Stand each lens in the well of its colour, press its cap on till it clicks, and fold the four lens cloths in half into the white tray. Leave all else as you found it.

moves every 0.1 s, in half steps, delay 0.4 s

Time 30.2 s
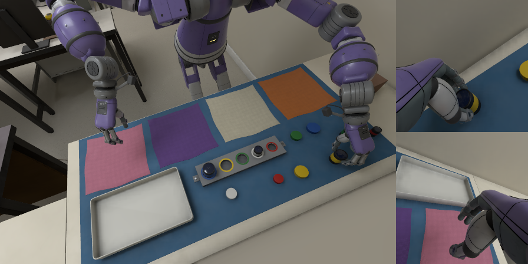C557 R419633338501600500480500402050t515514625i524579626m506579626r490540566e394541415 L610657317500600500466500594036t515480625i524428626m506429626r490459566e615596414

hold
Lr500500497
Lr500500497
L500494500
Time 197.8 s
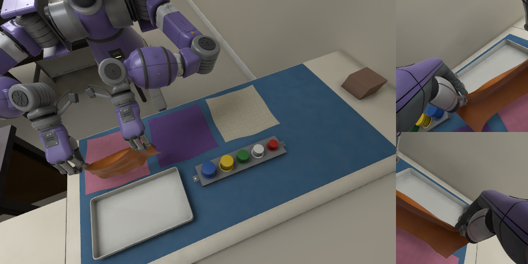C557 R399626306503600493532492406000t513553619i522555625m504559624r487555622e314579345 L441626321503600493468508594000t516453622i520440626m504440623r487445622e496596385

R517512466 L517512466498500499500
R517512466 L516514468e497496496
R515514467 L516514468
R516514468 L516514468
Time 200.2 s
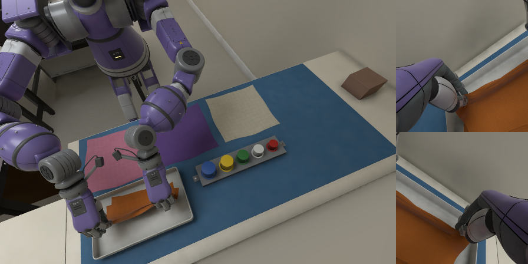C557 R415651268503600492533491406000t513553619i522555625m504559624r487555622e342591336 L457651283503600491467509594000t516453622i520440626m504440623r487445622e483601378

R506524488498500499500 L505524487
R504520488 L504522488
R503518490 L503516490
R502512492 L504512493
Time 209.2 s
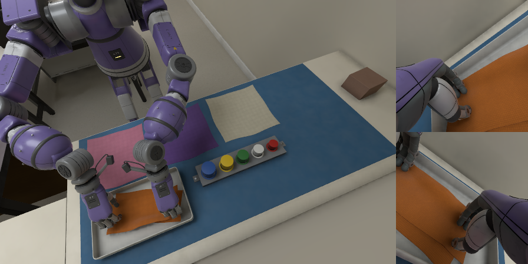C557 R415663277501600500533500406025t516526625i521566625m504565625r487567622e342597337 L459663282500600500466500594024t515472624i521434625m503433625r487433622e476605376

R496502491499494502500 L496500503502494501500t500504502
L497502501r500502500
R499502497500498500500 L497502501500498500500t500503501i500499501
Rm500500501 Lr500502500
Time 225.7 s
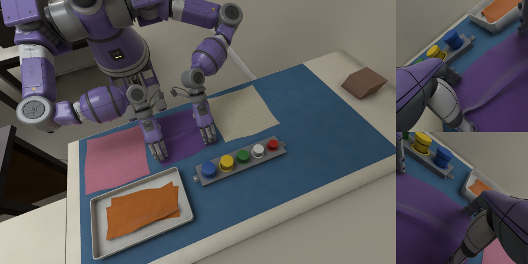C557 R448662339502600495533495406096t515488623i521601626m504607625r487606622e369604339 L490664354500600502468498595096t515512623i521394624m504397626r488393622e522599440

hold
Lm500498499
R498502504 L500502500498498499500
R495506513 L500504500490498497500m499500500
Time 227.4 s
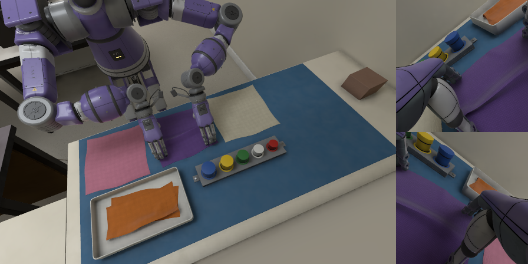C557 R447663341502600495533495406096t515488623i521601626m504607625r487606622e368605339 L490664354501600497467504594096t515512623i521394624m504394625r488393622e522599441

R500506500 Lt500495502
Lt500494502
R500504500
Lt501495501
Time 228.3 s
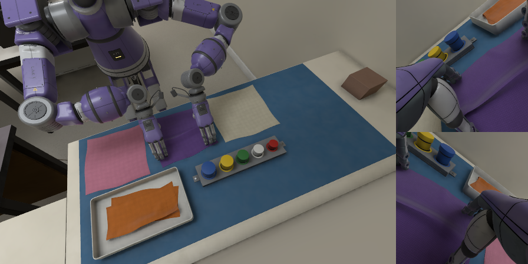C557 R447664341502600496533495406096t514487623i521601626m504607625r487606622e369605340 L490665354501600497467503594096t515511623i521394624m504394625r488393622e521599441

R499504497
R501504494t502500501 L502502496
R502504492 L503502495t501497501
R503502490 L504502493
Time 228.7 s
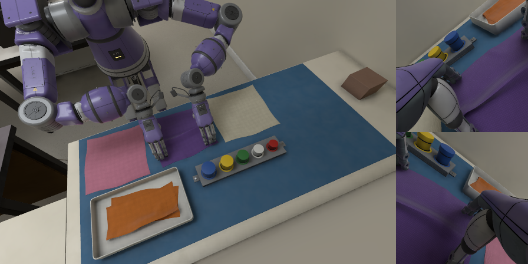C557 R447664341502600496533495406096t515488623i521601626m504607625r487606622e369605340 L490665354501600497467503594096t515510622i521394624m504394625r488393622e521599441

R505502487 L505502491t502497501
R506502483t501505502 L505502491
R506502483 L505502491
R506502483t500505502 L503502490t501496501
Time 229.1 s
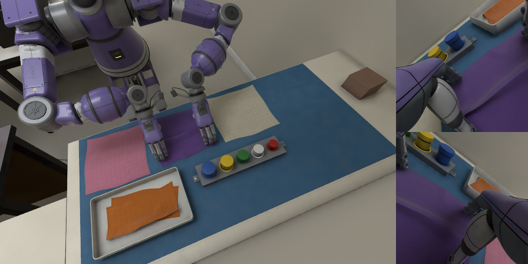C557 R447664341501600496533496406096t515485622i521601626m504607625r487606622e368605340 L490665354502600497467503594096t515511622i521394624m504394625r488393622e521599441

R505502485t500506502 L504502488
R505504485t500506502 L505502491
R505504487t500506502 L505502491
R503504490t500506502 L504502493t500497501
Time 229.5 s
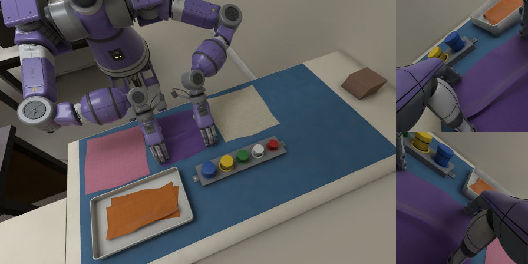C557 R448664338501600496533495406096t516485622i521601626m504607625r487606622e369604339 L490665353501600497467504594096t516512622i521394624m504394625r488393622e521600440

R503502490 L504502493
L503502495t499496501
R501504494t499507502
hold
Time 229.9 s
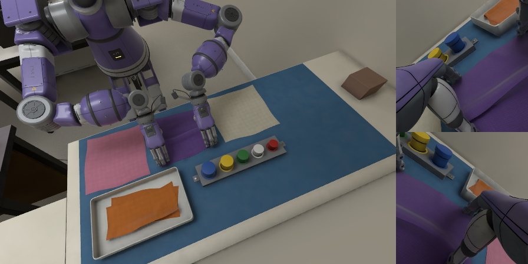C557 R449664335501600496533495406096t516486623i521601626m504607625r487606622e369604339 L491665351501600497467503594096t516511622i521394624m504394625r488393622e521600439

hold
hold
Rt499507502
Lt499496501
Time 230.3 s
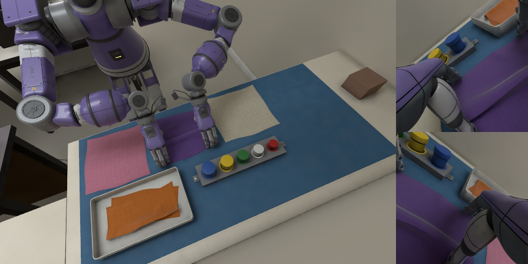C557 R450664334501600496533495406096t516487623i521601626m504607625r487606622e369603339 L491665351501600497467504594096t516512622i521394624m504394625r488393622e521600439

hold
hold
Lt498496501
hold
Rt499507502
hold
hold
hold
hold
hold
hold
Rt499507502
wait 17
R499490497 L504488497
R499474497 L504474497
R500464500t499503501 L501464498t499500500
R499466502t500496499 L498466499t501503500
R501478503t501494499 L500478500t501504500
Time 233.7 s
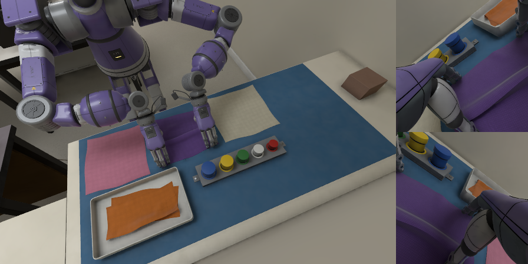C557 R450664334502600496533496406096t515488623i521601626m504607625r487606622e369603339 L491664351501600497467504594096t515511623i521394624m504394625r488393622e521600439

L502492501
hold
Rt500499500
Rt500506502i500501500m500497500r500498500 L498500499t500493501i500503501m500503500r500503500
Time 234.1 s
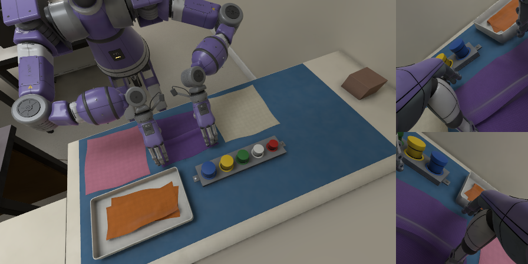C557 R450658334502600495533495406096t514493625i521601626m504607625r487606622e369600338 L491658350502600496467504594096t514510623i521394624m504394625r488393622e522598439

R497500501t500511502i500495500m500491500r500492500 L497500501t500488501i500508501m500508500r500508500
R494500504t500513501i500491500m500488500r500489499 L495500502t500485501i500511501m500512500r500511499
R489498508502502501500t500511500i500490500m500488500r500490499 L491498504502502501500t500487500i500513500m500512500r500510499
R486498511t500508499i500491499m500488500r500489500 L487498504t500488500i500511500m500512500r500511500
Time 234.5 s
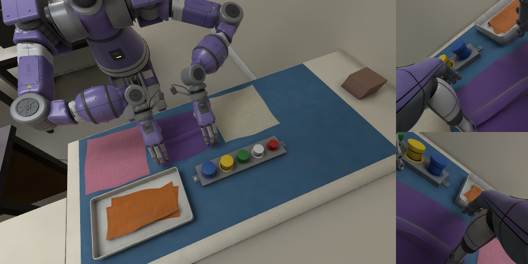C557 R450657334502600495533495406096t515488623i521601626m504607625r487606622e369600338 L491657350502600496467504594096t515512623i521394624m504394625r488393622e522598439

R482498513503504499500t500510500i500490500m500488500r500487500 L486498506502504501500t500487500i500512500m500512500r500512500
R478498516t500512500i500490500m500488500r500487500 L482498509502504501500t500492500i500512500m500512500r500512500
R475496519502504501500t500512500i500488500m500488500r500488500 L479496510502504501500t500494500i500512500m500512500r500512500
R473496522504504502500t500501500i500499500m500499500r500495500 L474496511502504501500t500497500i500505500m500505500r500505500
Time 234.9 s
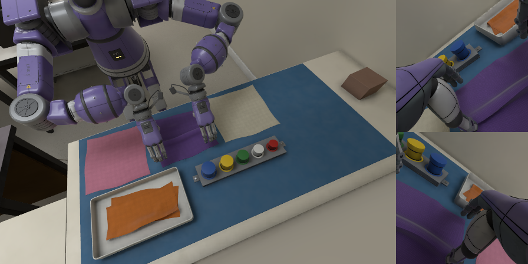C557 R449657335501600495532495405077t515502625i521592626m504595625r487595621e368600338 L490657351502600497468504595075t515496624i521406625m504406625r488405621e522598439

R472498524504506502500t500506499i500496499m500498499r500495500 L474496511502504501500i500504500m500505500r500505500
R470498523t500501500i500497500m500496500e488494496 L474496511504506502500t500497500r500503500
R474496520502504501500t500504500i500495500m500495500e492484494 L478498509t500499500i500503500m500502500
R478496516502504501500t500501500i500499500m500499500e495482493 L478498507502504501500t500494499i500505499m500503499
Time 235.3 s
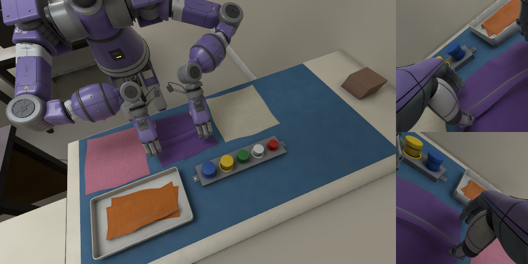C557 R444656338502600497530496405050t515515625i521580626m504580626r488580621e365600337 L487656352501600498470503595049t515485624i521422625m504421626r488419621e522598439

R482498513502504501500t500507499i500496499m500499499 L483498507t500499500i500501500m500501500
R486500511t500501500i500499500m500499500 L488498505503502499500i500499500
R491498509502502501500e498492499 L491498504m500499500
R493498505e502486496 L493498501500502500500
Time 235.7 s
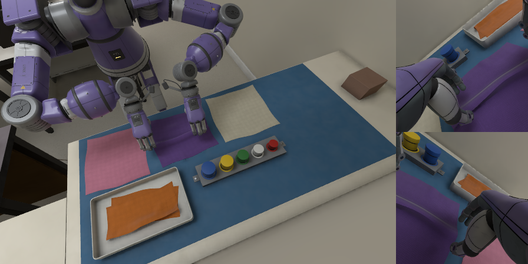C557 R439656343501600498527498404042t515518624i521575625m504575625r488576622e363599337 L481656355500600499473501596041t515482624i521425625m504425625r488424622e522599438

Ri500501500 L497500501
Rt500499500
hold
hold
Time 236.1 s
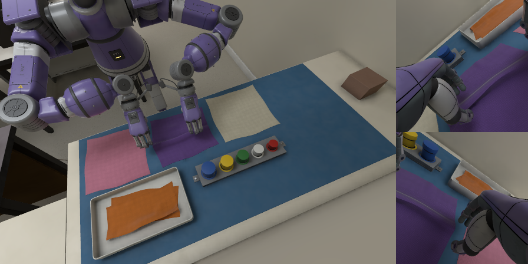C557 R436656345501600499525499403038t515521624i521574625m504574625r488575622e362598336 L479655356500600500475500597039t515480624i521426625m504426625r488425622e521599438

L500500500 B499500500
B491504501
B478511503
B464518504
B456521505
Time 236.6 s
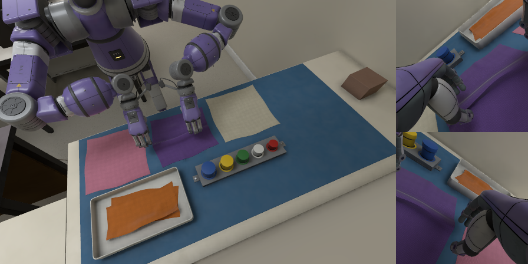C557 R435655345500600500525500403040t515519624i521575625m504574625r488575622e362596336 L478655356500600500475500597040t515481624i521426625m504426625r488425622e521599438

B456521505
B463518505
R499502497 B477511503
hold
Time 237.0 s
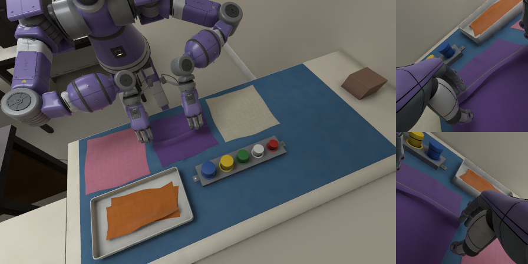C557 R437656354500600500525500403040t515519624i521575625m504574625r488575622e364596344 L480655365500600500475500597040t515481624i521426625m504426625r488425622e522599447

hold
hold
hold
hold
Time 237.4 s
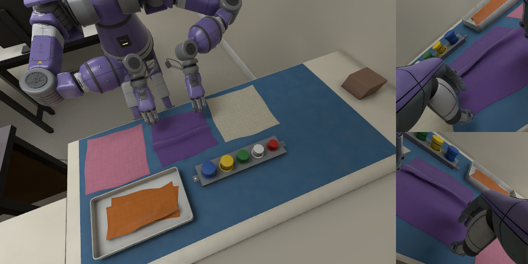C557 R440655373500600499527499404040t515519624i521575625m504574625r488575622e367596361 L483655384500600499473501596040t515481624i521426625m504426625r488425622e524599466

hold
hold
R496516498500502500500 L497516496500502500500
R493530496498502499500 L494532495498502499500
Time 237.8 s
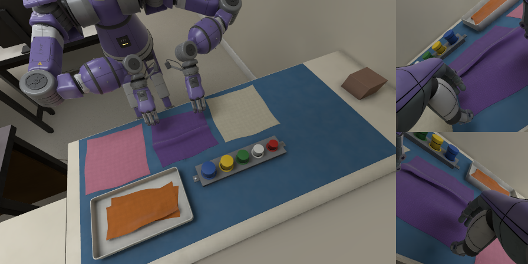C557 R440655371500600500527500404040t515519624i521575625m504574625r488575622e367596360 L483655383500600500474500596040t515481624i521426625m504426625r488425622e524599465

R489540495496504498500 L490540493498504499500
R491536495 L490536493496504498500
R495524497 L496524495
hold
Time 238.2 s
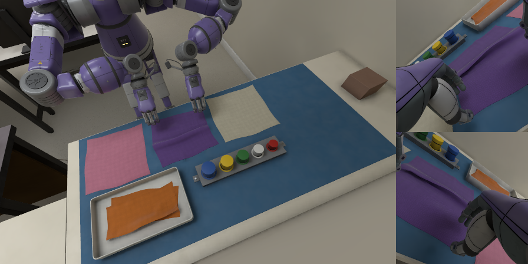C557 R440656371500600500526499404040t515519624i521575625m504574625r488575622e367597360 L483656383500600500474500597040t515481624i521426625m504426625r488425622e524600465

L500500500
hold
hold
R500502500 L500502500
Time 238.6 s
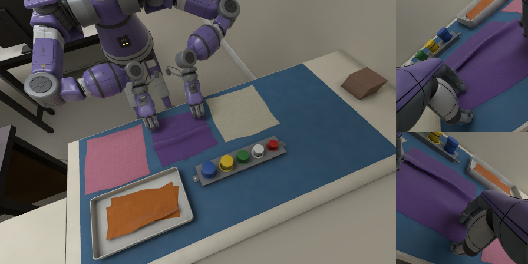C557 R438663371501600498524498403040t515519624i521575625m504574625r488575622e365600361 L481663381501600498476502597040t515481624i521426625m504426625r488425622e523604464

L500504500
R500504500 L500504500
R500504500 L500504500
R500506500 L500506500
R500506500 L500506500
hold
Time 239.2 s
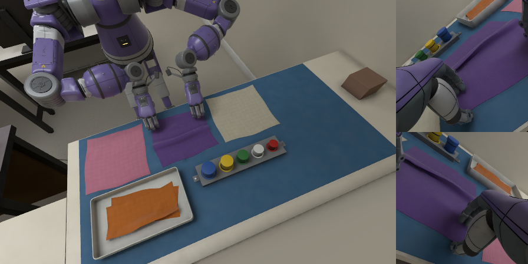C557 R438664370501600498525498403040t515519624i521575625m504574625r488575622e365601361 L481664381501600498476502597040t515481624i521426625m504426625r488425622e522604464

R500506500
hold
R500504500
L500504500
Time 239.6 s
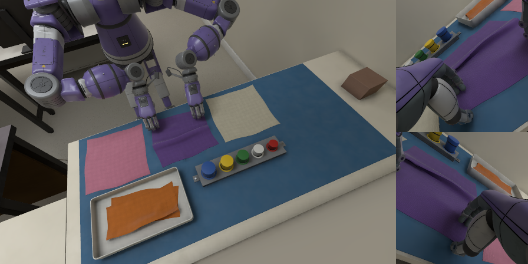C557 R438664370501600498525498403040t515519624i521575625m504574625r488575622e365601362 L481664381501600498476502597040t515481624i521426625m504426625r488425622e522604464

hold
hold
L500504500502500501500t501500500
R500504500502500501500
L500504500502500501500
R500504500502500501500 L500504500502500501500
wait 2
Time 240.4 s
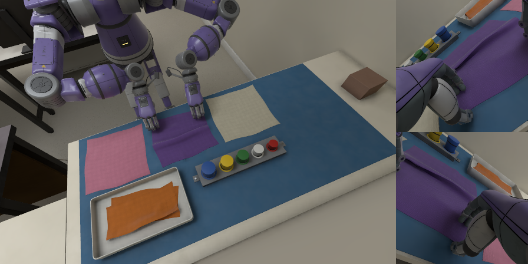C557 R438664370501600498524498403040t515519624i521575625m504574625r488575622e365601362 L481664381501600499476501597040t515481624i521426625m504426625r488425622e522604464

hold
Lm500500501
Li500499500
Lm500499501
hold
Rt500505500i500495500m500496500r500495500 Lt500495500i500504500m500505500r500505500
hold
Ri500495500m500495500r500495500 Li500504500m500505500r500505500
Rt500505500i500495500m500495500r500495500 Lt499496500i500504500m500501500r500505500
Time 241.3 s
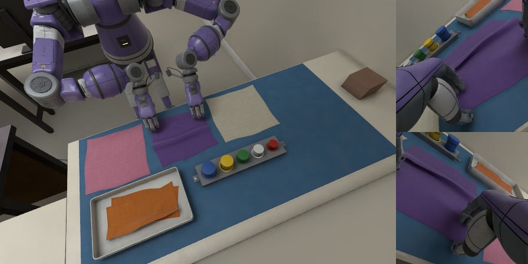C557 R438664370501600499524499403040t515519624i521575625m504574625r488575622e365601361 L481664381501600499476501597040t515481624i521426625m504426625r488425622e522604464

Ri500495500m500495500r500495500 Li500504500r500505500
Rt500504500i500495500m500500499r500495500 Lt500496500i500504500r500505500
Rt500505500i500495500r500495500 Lt500496500i500504500r500505500
Rt500505500i500495500r500495500 Lt500496500i500505500r500505500
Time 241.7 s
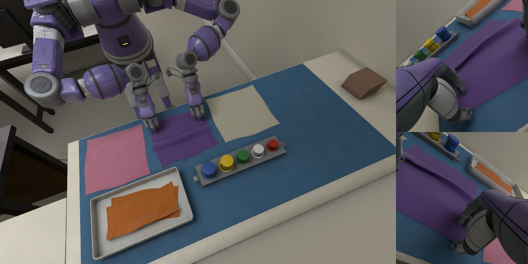C557 R438664370501600499524499403033t515523624i521569625m504573625r488570622e365601361 L481664381501600499476501597032t516476624i521430625m504428626r488430622e522604464

Rt500505500i500495500m500501501r500495500 Lt500496500r500505500
Rt500505500i500494500m500501501r500495500 Lt500496500i500502500r500505500
Rt500506500i500493500r500495500 Lt500496500r500505500
Rt500507499i500492499r500495500 Lt500496500r500505500
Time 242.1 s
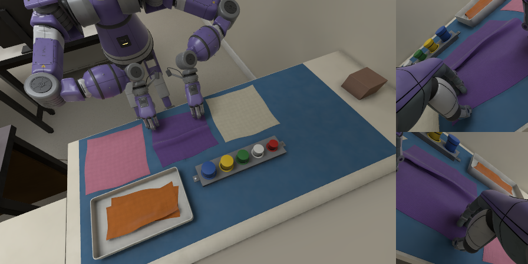C557 R438664370501600499525499403026t515528625i521564626m504573625r488563622e365601361 L481664381501600499476501597027t515472624i521432626m504427626r488437622e522604464

Rt500506500i500496499r500495500 Lt500496500r500505500
Rt500505500r500495500 Lt500496500r500505500
Rt500505500r500495500 Lt500496500r500505500
Rt500506499r500495500 Lt500496500r500505500
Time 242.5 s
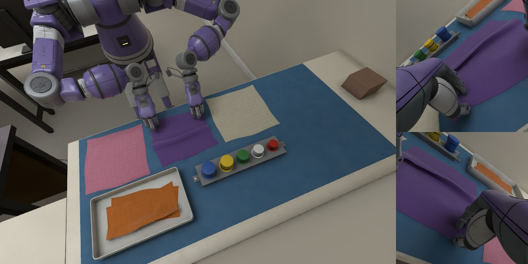C557 R438664370501600499524499403019t515533625i521560627m504573625r488557622e365601361 L481664381501600499476501597022t515467624i521433626m504428625r488443622e522604464

Rt500506500r500495500 Lt500496500r500505500
Rt500507500 Lt500495500
Rt501506498i500496499m500498500r500510500 Lt500495500i500502499
Rt501513495i500492498m500495499r500511500 Lt499493499
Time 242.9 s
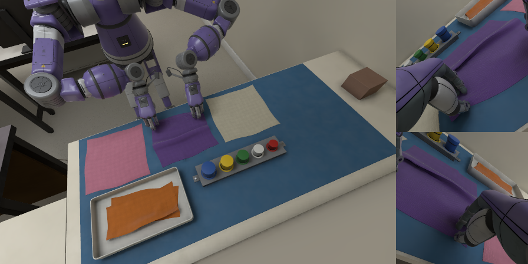C557 R438664370501600499524499403014t515537625i521558626m504574625r487552622e365601361 L481664381500600499476501597018t515464625i521432626m504428625r488448622e522604464

R499504497t502519492i499488496m500493498r500509500 Lt500493499
Ri499488496
L503504499t500494499r499498500
R500504500 L503502499t501492496i500503499m500503499r500484500
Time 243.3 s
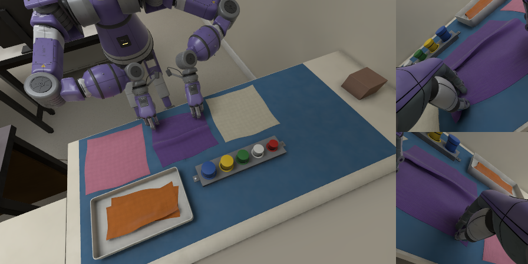C557 R438664371501600500525499403011t515540626i521557626m504574626r487549622e365601361 L481664381500600499476501597016t515461625i521432626m504428625r488453622e522604464

Lt501486494i499507498m500505499
L501502498t502484493i499509498m500506499
R500506500r500499500 L500504500t501488495
hold
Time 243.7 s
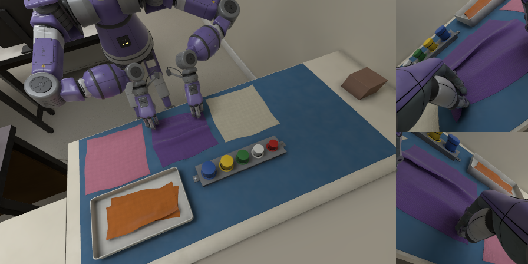C557 R438664371501600499525499403000t514549622i521554625m504569624r487558622e365601361 L481664382500600500476500597012t515458626i521434625m504428625r488453622e522604464

R499504502
Li500509498
hold
R500504500
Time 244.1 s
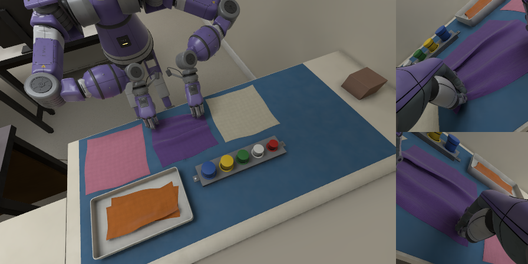C557 R438664370501600499524499403000t513549622i521553625m504567624r487558622e365601361 L481664381500600500476501597000t516449622i521435625m504434624r488437622e522604464

R500500500500500500500t502498503i500495500m500498502r500495500 L500500500500500500500r500501500
hold
Ri500494499m500497501r500494500
Ri500494498m500495500r500494500
Rm500494500r500495500
Rm500495500
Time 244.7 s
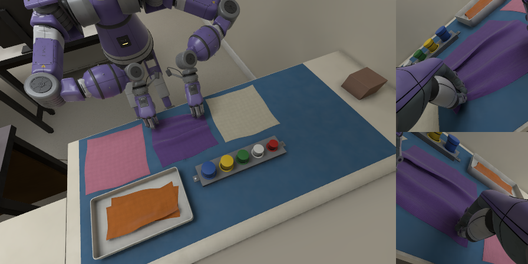C557 R438664370501600499524499403000t512546624i521553626m504566625r487555622e365601361 L481664381500600499476501597000t516449622i521435625m504434624r488437622e522604464

Rm500494500
Rt503497500i499501500m500492500r500506500
R500494500t503487499i499508500m500498500r500511500
R499488502t504481497i500512500m500506499r500514500
